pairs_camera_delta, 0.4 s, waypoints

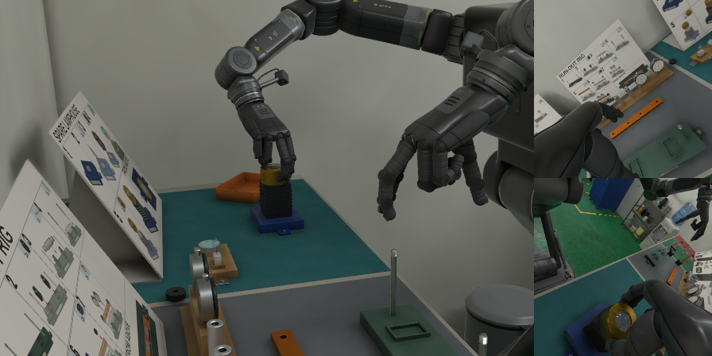R 15 -13 1297, 4 96 29, 56 22 -80, 48, tips 17 15 124, 23 77 126, 6 77 125, -10 40 59, -21 40 53. L 197 27 769, 4 96 29, 98 -10 19, 96, tips 15 12 123, 23 -106 124, 6 -106 125, -10 -40 66, -21 -39 60. Base. Camera 471, -4 -96 -29

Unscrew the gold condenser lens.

R: position x=+0 y=+0 z=+0 rotation rx=-1.5 ry=-44.2 rz=-13.2 grip=-15 thumb thumb_x=+0 thumb_y=+34 thumb_z=-9 index index_x=-1 index_y=-18 index_z=-3 middle middle_x=+0 middle_y=-18 middle_z=-5 ring ring_x=+0 ring_y=+1 ring_z=-2 little little_x=+0 little_y=+1 little_z=-2 | L: position x=+0 y=+0 z=+0 thumb thumb_x=+0 thumb_y=+0 thumb_z=+0 index index_x=+0 index_y=+0 index_z=+0 middle middle_x=+0 middle_y=+0 middle_z=+0 ring ring_x=-1 ring_y=-1 ring_z=+1 little little_x=+0 little_y=+0 little_z=+0 | base forward=+0 left=+0 turn_left=+0.0
